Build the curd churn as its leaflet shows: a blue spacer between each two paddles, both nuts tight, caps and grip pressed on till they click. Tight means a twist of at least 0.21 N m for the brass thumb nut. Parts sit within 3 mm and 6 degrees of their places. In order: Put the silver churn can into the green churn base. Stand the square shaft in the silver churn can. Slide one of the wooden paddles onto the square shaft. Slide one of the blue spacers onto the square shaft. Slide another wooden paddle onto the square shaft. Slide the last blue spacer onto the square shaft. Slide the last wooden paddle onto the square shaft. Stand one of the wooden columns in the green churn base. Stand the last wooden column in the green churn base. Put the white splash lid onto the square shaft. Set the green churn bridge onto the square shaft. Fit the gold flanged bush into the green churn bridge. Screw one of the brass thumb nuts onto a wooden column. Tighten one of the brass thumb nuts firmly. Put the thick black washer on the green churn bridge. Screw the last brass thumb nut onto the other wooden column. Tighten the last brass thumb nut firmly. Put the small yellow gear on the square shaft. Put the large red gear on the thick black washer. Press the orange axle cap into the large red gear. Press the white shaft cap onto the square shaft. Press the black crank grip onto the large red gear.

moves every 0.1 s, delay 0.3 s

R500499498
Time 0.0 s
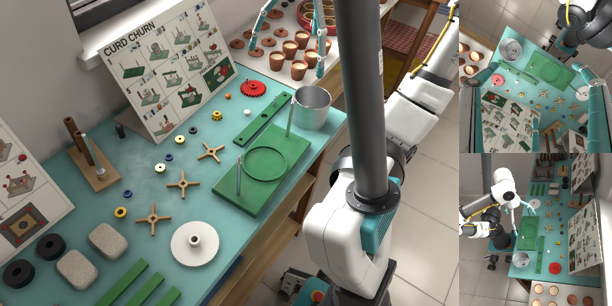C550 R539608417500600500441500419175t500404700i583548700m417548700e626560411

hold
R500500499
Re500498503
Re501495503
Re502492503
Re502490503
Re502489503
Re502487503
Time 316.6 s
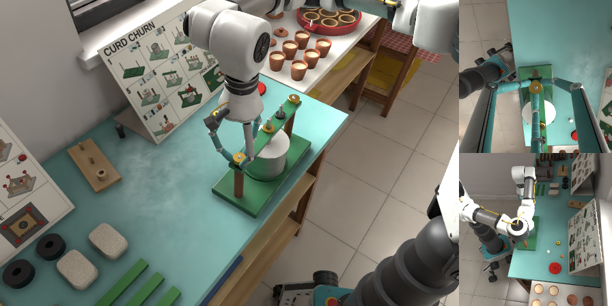C550 R508646370500600500478500597024t500482699i516508700m484510699e550584447

R502498498501575500500i480492493m515488494
R501498498501575500500
R501498498501575501500
R501498498500575501500
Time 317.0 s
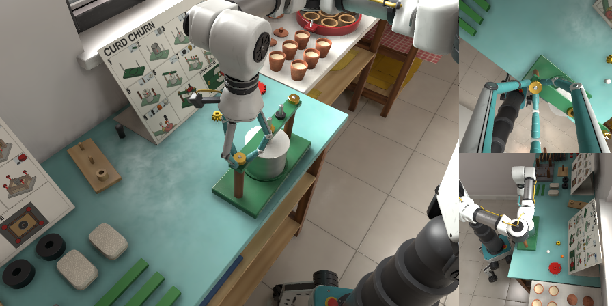C550 R508646370500600500556500583024t500482699i516508699m484510699e551586447

R502498498500575501500
R501499498500575500500
R501499498500575500500
R501498498501575500500e502503502
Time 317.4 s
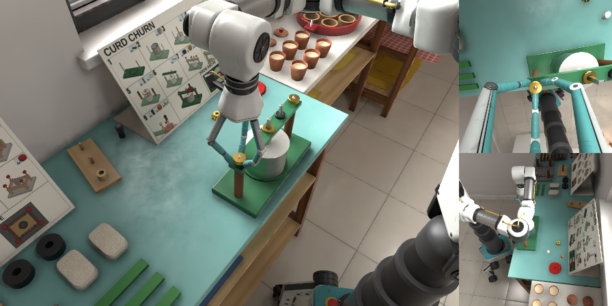C550 R508646371500600500600500506024t500482699i516509700m484509699e551587446

R501498498501575500500i481492493m516490494
R501498498501575500500
R501498498500574501500
R501498498500566501500
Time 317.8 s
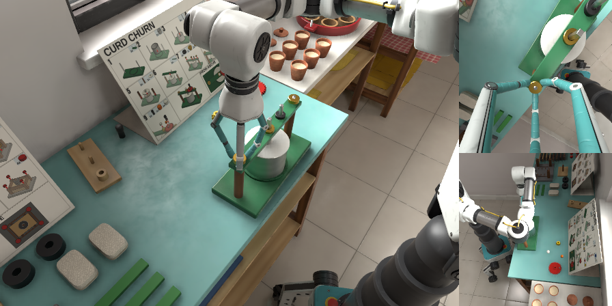C550 R508646371500600500579500439024t500482699i515509699m483509699e551589446

R501498498500555501500t500509497i486494495m512492496
R500499498500535500500t500503499i495498499m504497499
R500499498500517500500t500499500i501500500m499500500
R500498499500498500500t500499500i501501500m499501500
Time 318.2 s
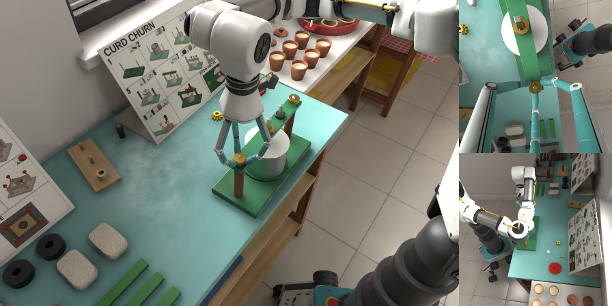C550 R508646370500600500504500400024t500482699i516509699m484509699e551591445

R501499499500482500500t500499500i501502500m498501500
R501499499500463500500t500498500i501502500m498501500
R501499499500447500500t500496500i504503500m497502500
R501499499500436500500t500496500m497502500
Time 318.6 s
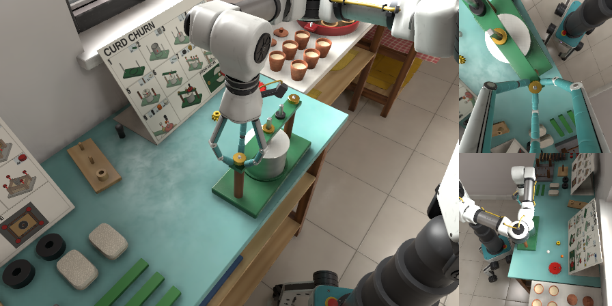C550 R508646370500600500484500401028t500479699i518509700m482510699e551591445

R501499499500431500500t500498500
R501499499500429500500e502491503
R501499499500428500500
R501498499500427500500
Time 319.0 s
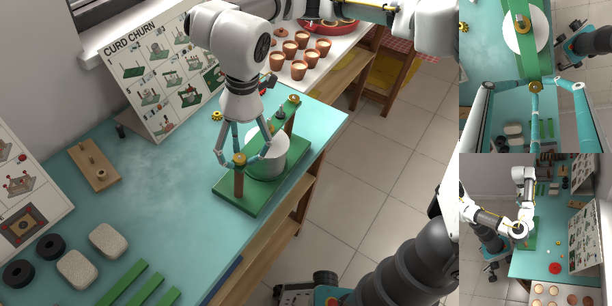C550 R508646370500600500541500409037t500475699i521512700m479512700e551590446

R501499499500427500500
R501499499500428500500
R501499499500428500500
R501499499500428500500
